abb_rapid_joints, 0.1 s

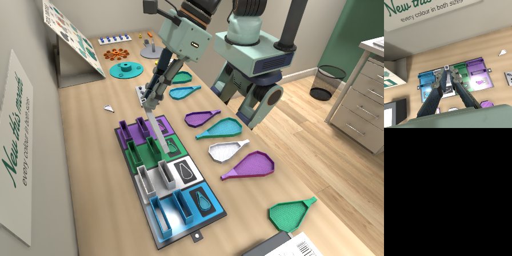R joints -67 27 -32 100 -14 32 52, 543 326 244, 54 0 -84, -1 -100 -1, 10. Torso joints 351. Base. Camera 658 733 543, -35 -64 -68, -89 46 3
MoveAbsJ [-66.8,26.6,-31.8,99.7,-13.8,32.4,51.7], vmax, fine, tool0;
g_MoveTo 10.4;
Set_torso [351.4];
Set_base [0.0,0.0,0.0];

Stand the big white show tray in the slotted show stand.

MoveAbsJ [-74.8,34.4,-39.3,95.6,-18.5,27.3,61.6], vmax, fine, tool0;
g_MoveTo 0.0;
Set_base [-0.2,0.0,0.0];
